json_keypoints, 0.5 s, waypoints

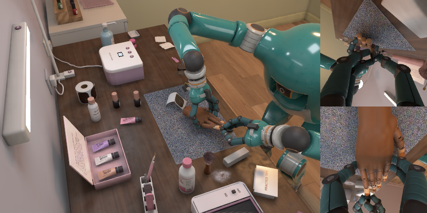R 520 -108 46, -3 27 -96, -100 -10 0, 69, tips 0 -44 145, 12 41 146, -12 44 146. L 534 6 90, 8 -88 -46, 93 24 -29, 7, tips 0 14 146, 12 -15 148, -12 -5 144. Camera 1111 417 818, -44 -60 -67, -77 63 -5
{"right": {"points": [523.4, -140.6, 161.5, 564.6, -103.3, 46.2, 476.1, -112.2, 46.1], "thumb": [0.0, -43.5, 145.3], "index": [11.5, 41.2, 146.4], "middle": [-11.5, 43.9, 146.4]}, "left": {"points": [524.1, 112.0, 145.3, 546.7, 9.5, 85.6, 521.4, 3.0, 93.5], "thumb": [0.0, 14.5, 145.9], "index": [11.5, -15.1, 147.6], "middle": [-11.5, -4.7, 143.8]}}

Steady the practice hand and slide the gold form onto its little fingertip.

{"right": {"points": [523.4, -140.6, 162.2, 557.2, -104.2, 46.8, 483.3, -111.5, 46.7], "thumb": [0.0, -14.3, 138.6], "index": [11.5, 18.5, 142.6], "middle": [-11.5, 19.0, 142.6]}, "left": {"points": [526.1, 97.1, 138.3, 547.6, -5.7, 79.0, 524.7, -11.6, 86.2], "thumb": [0.0, 12.4, 145.0], "index": [11.5, -13.4, 147.3], "middle": [-11.5, -4.9, 143.8]}}
